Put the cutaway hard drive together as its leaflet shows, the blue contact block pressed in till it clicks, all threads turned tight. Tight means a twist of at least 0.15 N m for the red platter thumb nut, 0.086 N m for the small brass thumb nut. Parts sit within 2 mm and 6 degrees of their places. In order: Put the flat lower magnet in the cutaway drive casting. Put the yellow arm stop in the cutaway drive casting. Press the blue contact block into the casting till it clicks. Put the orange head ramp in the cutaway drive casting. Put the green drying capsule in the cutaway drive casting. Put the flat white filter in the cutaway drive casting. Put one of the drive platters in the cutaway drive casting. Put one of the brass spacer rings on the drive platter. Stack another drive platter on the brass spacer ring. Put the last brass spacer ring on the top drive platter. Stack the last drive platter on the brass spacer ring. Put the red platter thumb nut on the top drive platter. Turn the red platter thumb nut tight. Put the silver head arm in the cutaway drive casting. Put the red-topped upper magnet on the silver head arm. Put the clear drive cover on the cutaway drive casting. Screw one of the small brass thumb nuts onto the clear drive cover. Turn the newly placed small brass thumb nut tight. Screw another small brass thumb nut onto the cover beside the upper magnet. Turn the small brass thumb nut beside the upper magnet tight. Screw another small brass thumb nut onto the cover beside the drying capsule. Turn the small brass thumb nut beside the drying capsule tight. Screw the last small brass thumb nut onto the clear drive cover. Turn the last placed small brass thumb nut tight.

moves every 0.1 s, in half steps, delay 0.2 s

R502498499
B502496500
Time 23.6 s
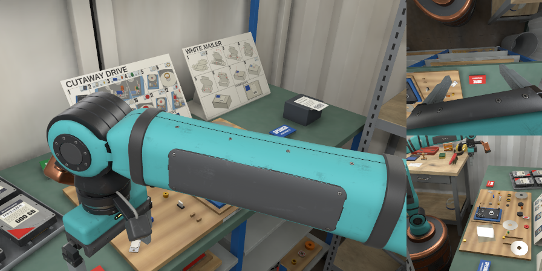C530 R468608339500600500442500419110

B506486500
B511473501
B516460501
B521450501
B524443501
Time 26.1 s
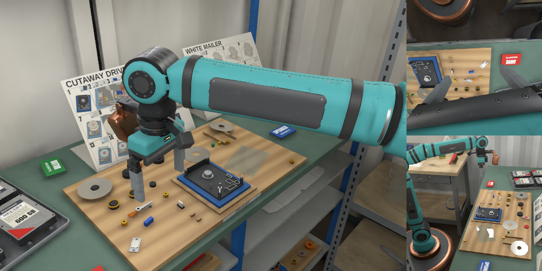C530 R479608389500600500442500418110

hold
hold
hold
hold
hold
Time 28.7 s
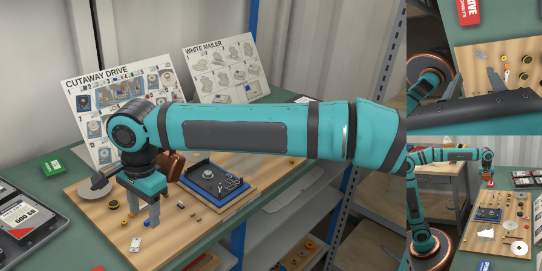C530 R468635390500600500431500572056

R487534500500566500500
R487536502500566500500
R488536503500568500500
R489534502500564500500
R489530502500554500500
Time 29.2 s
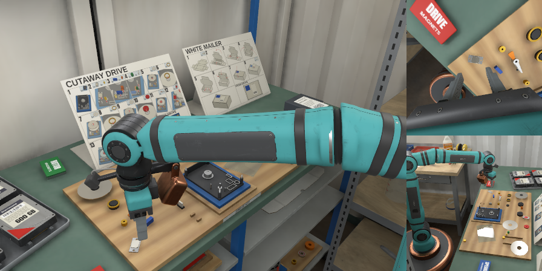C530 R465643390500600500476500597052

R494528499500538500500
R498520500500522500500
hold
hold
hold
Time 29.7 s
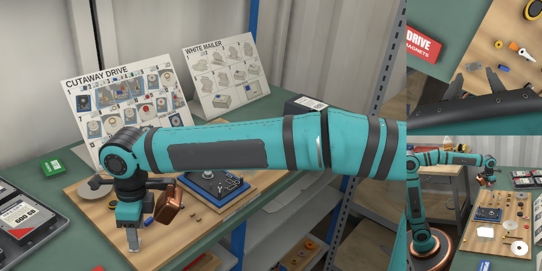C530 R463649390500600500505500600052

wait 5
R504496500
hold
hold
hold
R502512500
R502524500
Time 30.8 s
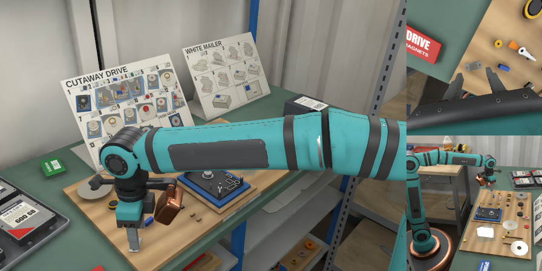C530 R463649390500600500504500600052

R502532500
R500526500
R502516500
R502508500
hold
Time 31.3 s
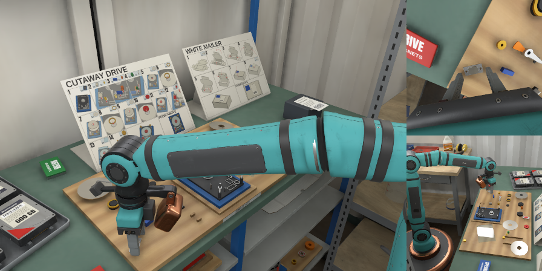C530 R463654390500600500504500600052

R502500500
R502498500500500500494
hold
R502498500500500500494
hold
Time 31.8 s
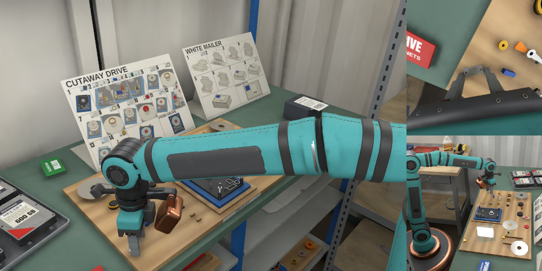C530 R463655390500600500504500600046

R502498500500500502494
hold
R502496500
R502486500
R502470500
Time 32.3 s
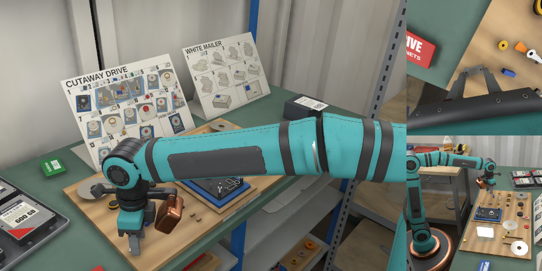C530 R463655390500600500504500600041

R504444502500498500500
R510426506500496500500
R531426527500486500500
R556440552500474500500
R579462575500462500500
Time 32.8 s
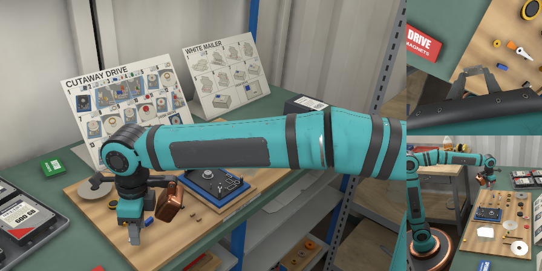C530 R466643393500600500499500600041

R593478585500456500500
R598490590502454498500
R599494590502454498500
R597494590502454499500
R599492591502454501500
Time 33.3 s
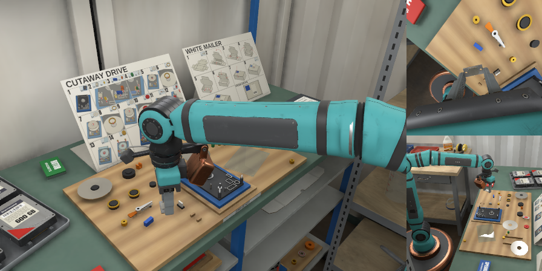C530 R484639410499600499469500595041

R599494592503452499500
R596496590503454499500
R587510581501458498500
R573524567501466498500
R546534542501478498500
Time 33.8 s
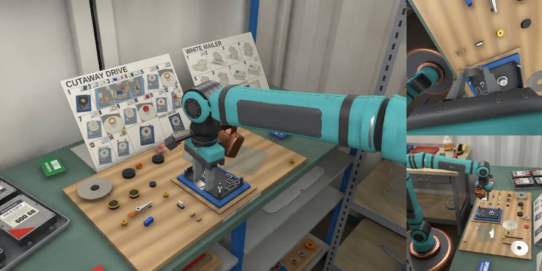C530 R505638430499600499438500578041

R523534520
R507524504
hold
R501502499
hold
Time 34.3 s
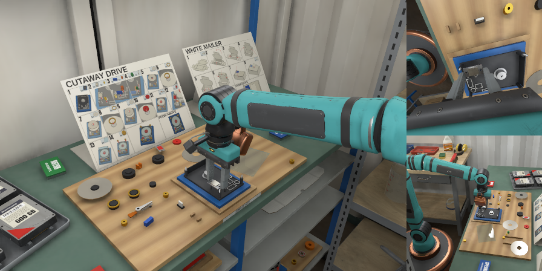C530 R511644436500600500430500572041

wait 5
R500498497
hold
hold
hold
R503500497
R503502497
R503504497
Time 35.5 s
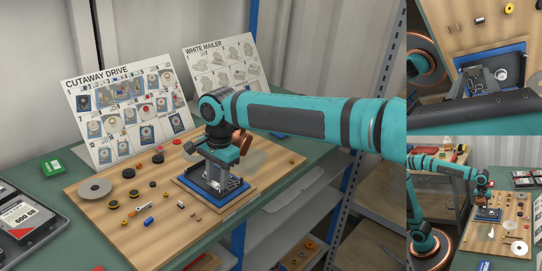C530 R511645435500600500431500572041

R501504499
R501506499
R501508499
R501510499
R501512499
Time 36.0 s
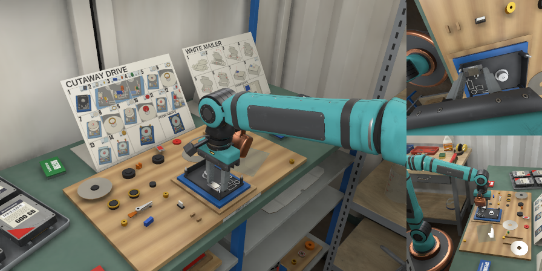C530 R511646435500600500431500572041

R501514499
R501512499
R501508499
R501504499
hold
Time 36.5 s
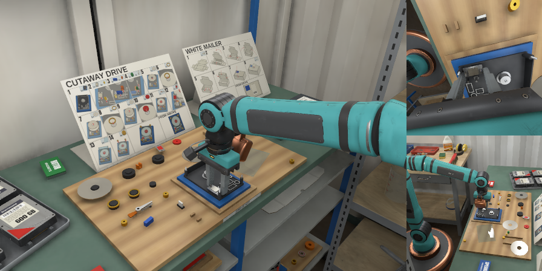C530 R511649435500600500431500572041

hold
R501498499
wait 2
R501498499500500500510
R501498499500500500504
R501488499
R501470499
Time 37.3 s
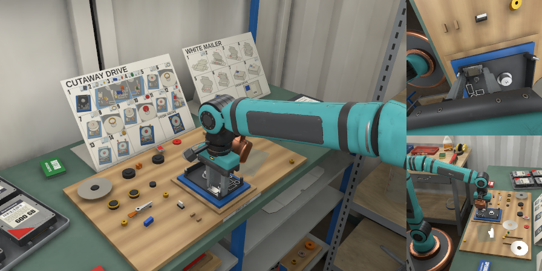C530 R511650435500600500431500572051

R503450508
R503436525
R504446557
R506468586
R508494610500500500494
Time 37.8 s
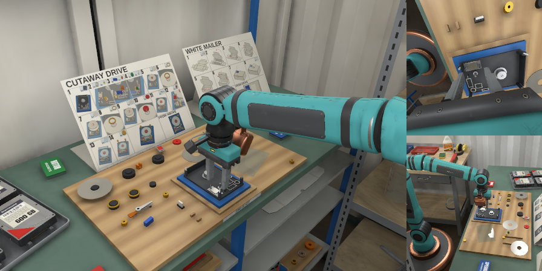C530 R511641438500600500431500572045

R509506620
R511510621501500501494
R509512620501500501494
R509512620503500500494
R509512620501500499494
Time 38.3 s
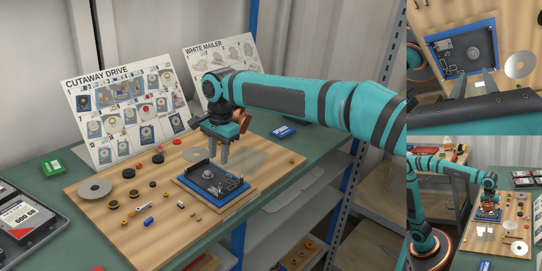C530 R513640463500600499430500572033

R509512620501500499494
R509514620501500499494
R509514612503500500496
R507516599
R506518572
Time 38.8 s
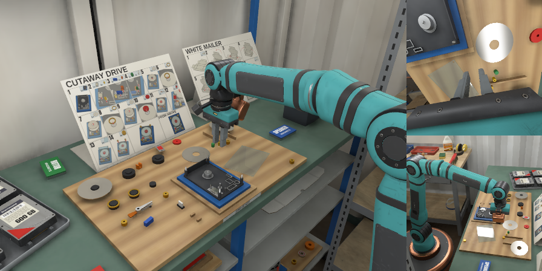C530 R515644490500600499430501572020

R502522541
R502518516
R501510501
hold
R500500497
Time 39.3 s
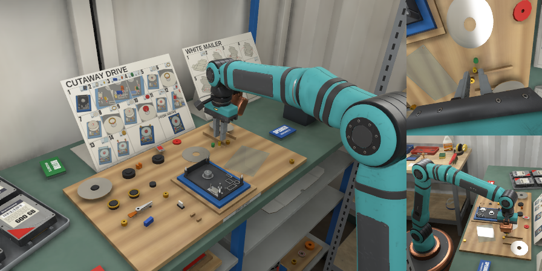C530 R515648503500600500430500572020

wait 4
R500496497
hold
R499496496
hold
hold
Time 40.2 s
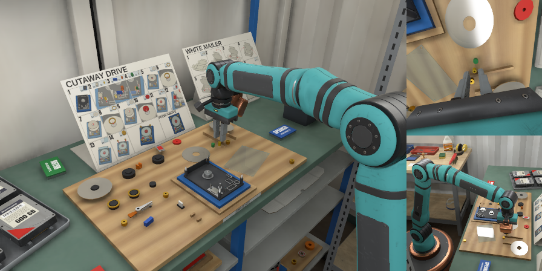C530 R515649503500600500430500572020

hold
R500506497
R499516496
R499522496
R499520496
R500512497
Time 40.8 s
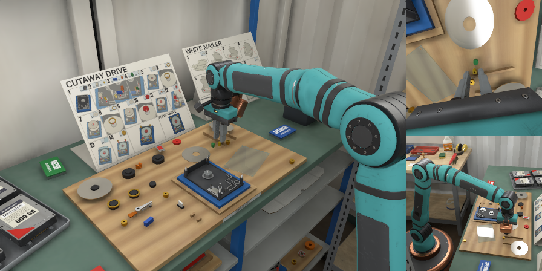C530 R515651502500600500430500572020

R500506497
R500502497
R500500497500500500494
hold
R501496499500500500495
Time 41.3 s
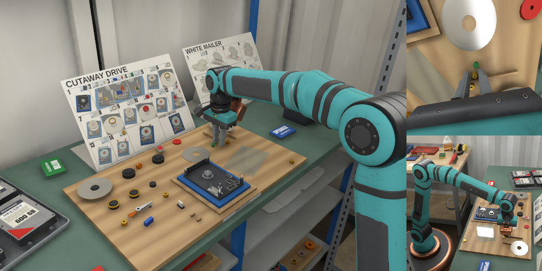C530 R515654502500600500430500572019

hold
R501496499500500500497
hold
R500496497
R500486497
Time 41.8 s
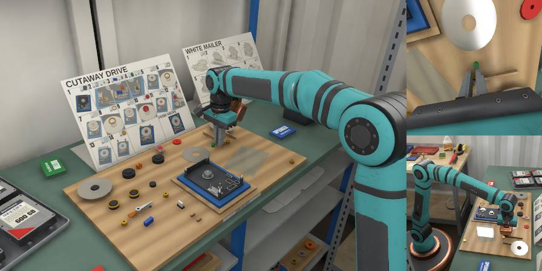C530 R515654502500600500430500572008

R500474492500498500500
R502460472500484500500
R502456446500468500500
R503462418500448500500
R504474401500438500500
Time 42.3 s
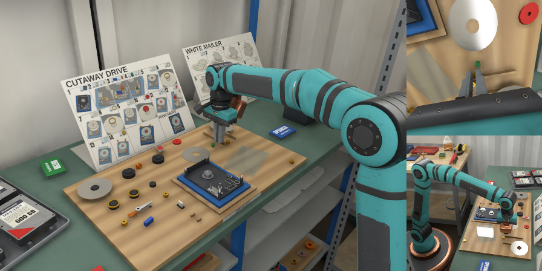C530 R515648499500600500425500566008

R504486398500434500500
R503490398501436502500
R504492402501436502500
R505490401500436500500
R504490403500438500500
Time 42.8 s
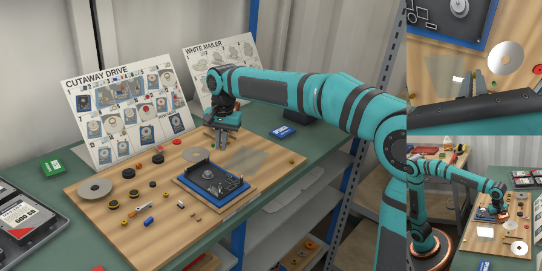C530 R516645477500600500402500522008

R504492403498438500500
R504492402498438500500
R505492402500438500500
R505492403500438500500
R506492404500438500500
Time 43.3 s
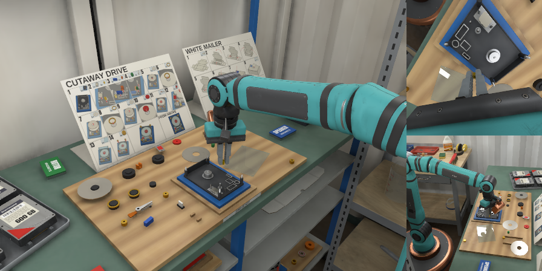C530 R516644455500600500404500473008

R504494407497440501500
R504496412499444502500
R504500434499458502500
R503506460500474500500
R502508483
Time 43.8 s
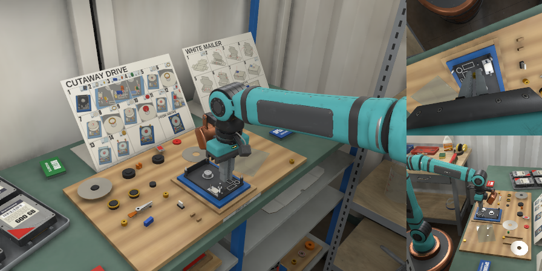C530 R517643436500600501425500434008

hold
hold
R501498499
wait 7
R503502500
R503506500
R503506500
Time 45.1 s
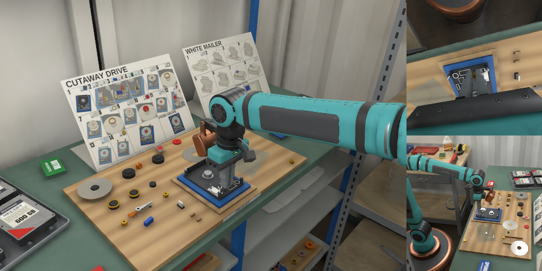C530 R517644434500600500428500431008

R501506499
R501506499
R501508499
R501510499
R501512499
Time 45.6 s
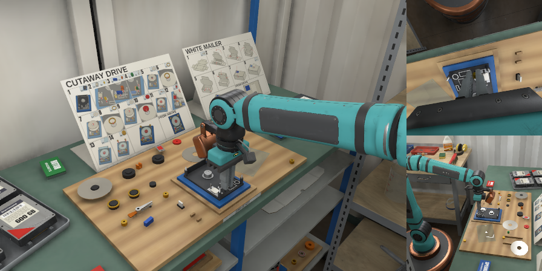C530 R517646434500600500428500431008

R501512499
R501508499
hold
hold
hold
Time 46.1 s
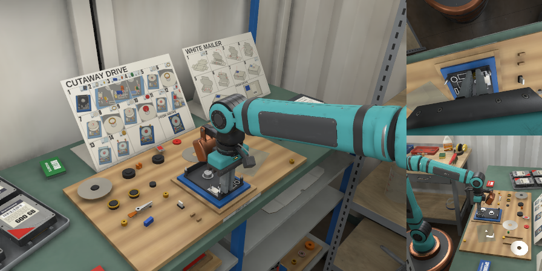C530 R517649434500600500428500431008

R501498499500500500505
hold
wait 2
R501488499
R501470499
R493450496500506500500
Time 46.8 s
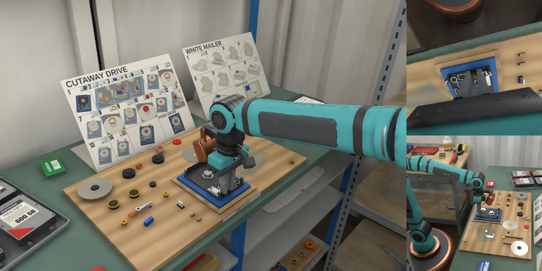C530 R518649434500600500428500431013

R479436488500518500500
R453446475500538500500
R425470461500560500500
R404500451500576500507
R395516446500584500500
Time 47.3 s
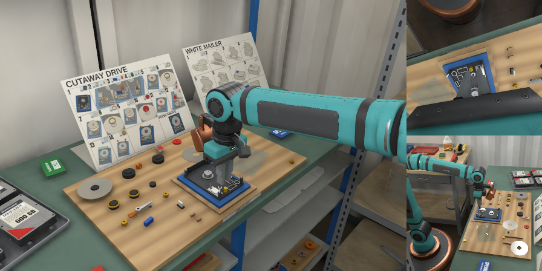C530 R512638431500600500419500442013

R393520446499586502500
R394520444499586502500
R394520446500586502500
R394522445500586502500
R400520448500580502500
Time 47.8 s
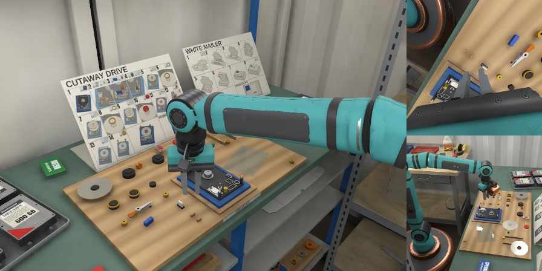C530 R489642419500600500400500503020

R411520454498572500500
R433518465498554501500
R458518479498534501500
R482514490498516501500
hold
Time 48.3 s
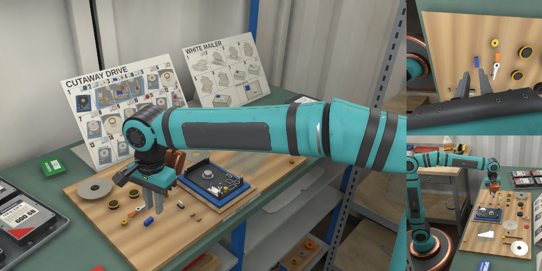C530 R468647409500600500417500555020

hold
hold
R502498499501500502500
hold
R502504499
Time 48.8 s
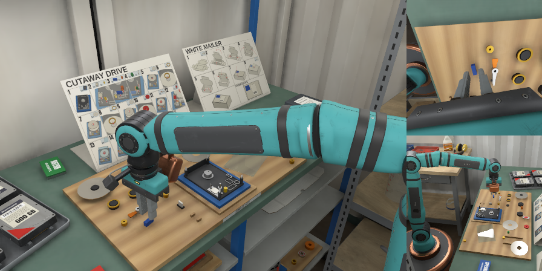C530 R467649409500600500419500559020

R502514499
R502522499
R502524499
R502518499
R502512499
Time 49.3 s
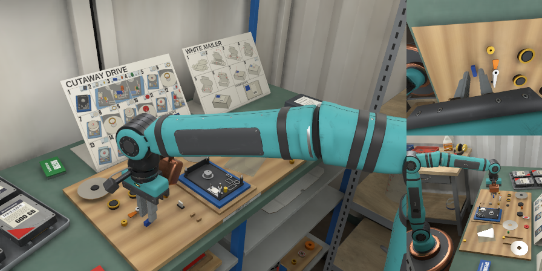C530 R467651408500600500419500559020

hold
hold
hold
R503498500500500500494
hold
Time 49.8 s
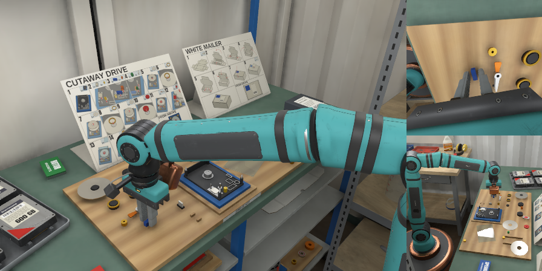C530 R467654408500600500419500559020

R503498500500500500495
hold
R502498499500500500497
hold
hold
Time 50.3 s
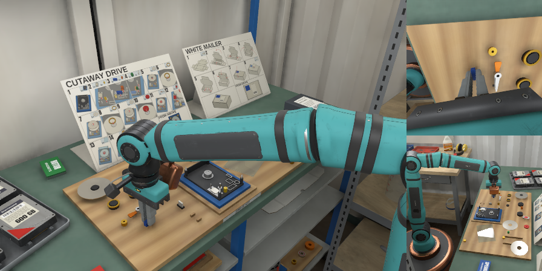C530 R467654408500600500419500559009

hold
R502492499
R502482499
R504462502
R511442505500502500500
R532436516500504500500
R562446531500506500500
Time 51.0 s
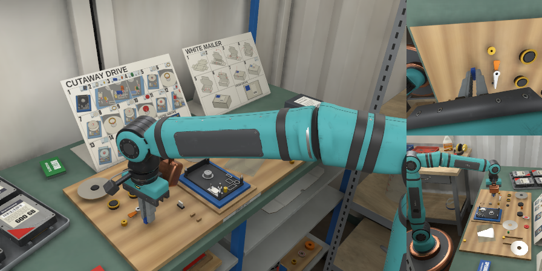C530 R467649409500600500419500559009

R587462547500508500500
R605478556500508500500
R610488559500510500500
R612492559500510500500
R611492559502510499500
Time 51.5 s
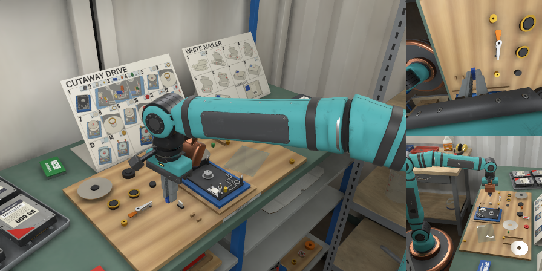C530 R485641418499600500423500564009

R610492561502510499500
R611494559501510499500
R611496559501510499500
R602508552501508499500
R584524544501506499500
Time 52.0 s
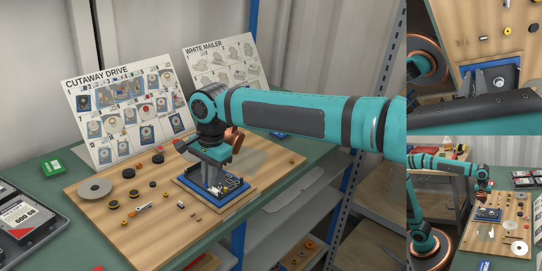C530 R510640432499600500428500570009

R558536530501504499500
R528536517
R511528505
R501514499
hold
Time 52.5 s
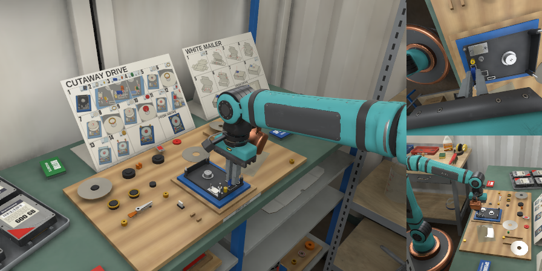C530 R522646439499600500430500572009

hold
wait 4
R501502499
R501504499
R501506499
R501504499
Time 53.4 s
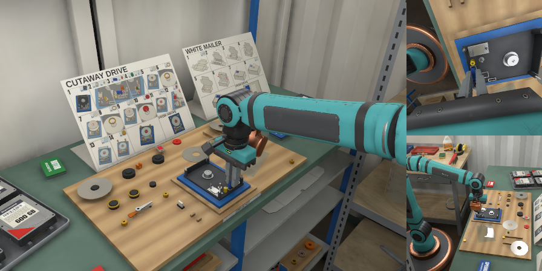C530 R522647438500600500430500572009

R501504499
hold
R501504499
hold
R501502499
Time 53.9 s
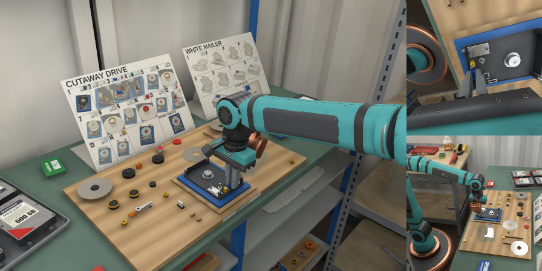C530 R522649438500600500430500572009

hold
hold
R501506499
R501510499
R501512499
R501516499
R501518499
R501518499
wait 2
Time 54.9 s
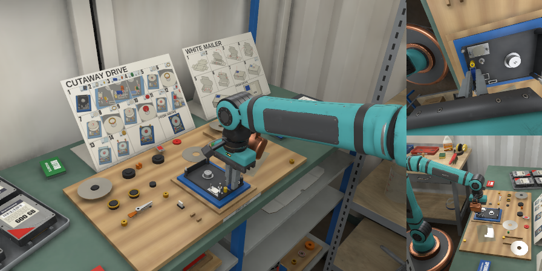C530 R521649438499600501430499572009

R501512499
R501506499
R501502499
R501498499
R501496499
R501494499
hold
hold
R501496499
R501498499500498500504
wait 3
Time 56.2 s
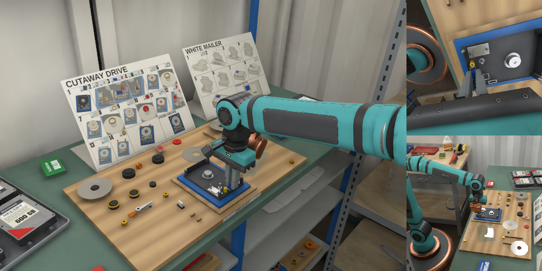C530 R522649438500600500430500571013

R501496499
R501478499
R496458501
R469444512500498500500
R437450527500496500509
R404468540500492500500
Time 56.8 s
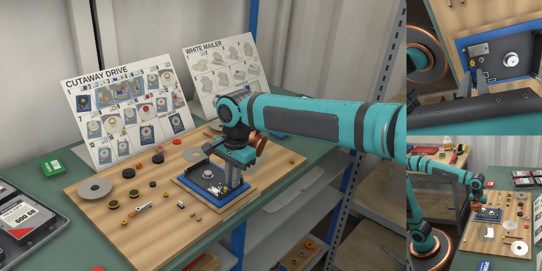C530 R520643439500600500430499571013

R390486548500490500500
R382496548500488500500
R381500549500490500500
R380500549500490500500
R380502551500490503500
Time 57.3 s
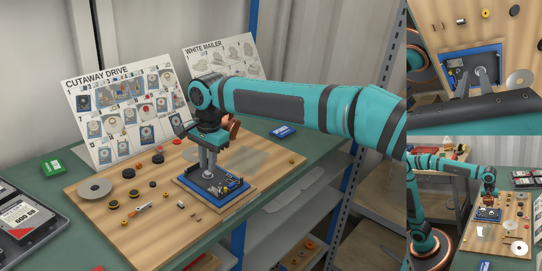C530 R499639448500600500425500566022

R380502550500488503500
R380502549500490503500
R380500549501490502500
R382504550501490502500
R395516546500490500500
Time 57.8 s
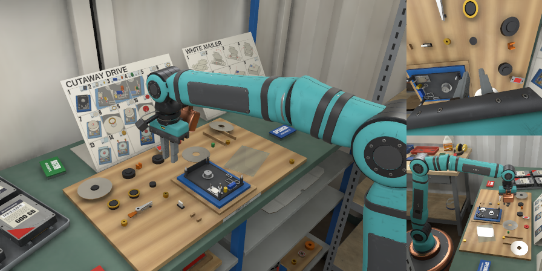C530 R471640460500600500420500560022

R414530537500492500500
R447536522
R477534508
R496522501
hold
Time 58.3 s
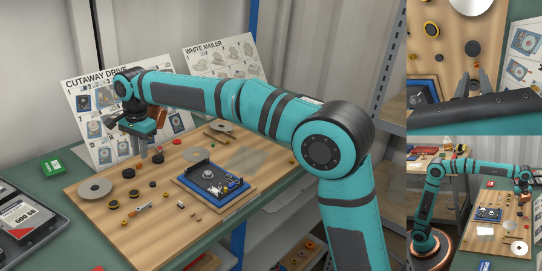C530 R451646468501600500416501555022

hold
hold
R501508497
R501520494
R499526496
